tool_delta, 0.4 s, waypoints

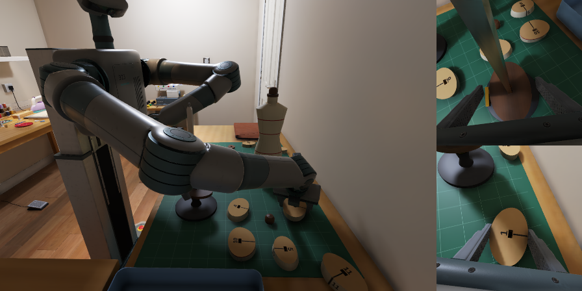R 262 501 612, 24 83 50, 91 0 -42, 77. L -90 437 646, 51 83 -22, -39 -1 -92, 114. Base. Camera 528, -1 40 92, 100 2 0

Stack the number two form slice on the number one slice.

R543468417512502482490 L495498482 B500500500
